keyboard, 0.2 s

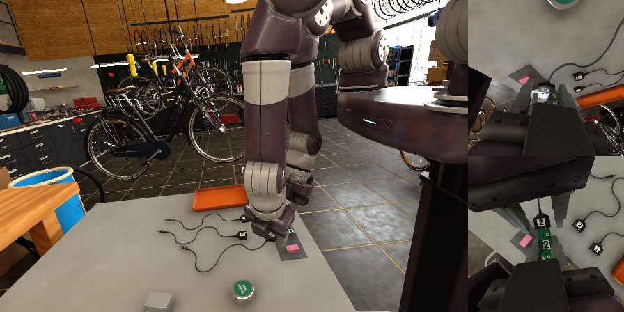R 82 359 486, -37 89 -25, -80 -18 57, 23. L 56 356 448, 9 89 44, -81 -19 55, 50. Camera 412, -3 32 95, 100 9 0

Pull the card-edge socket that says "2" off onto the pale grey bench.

R> x10 L> x30
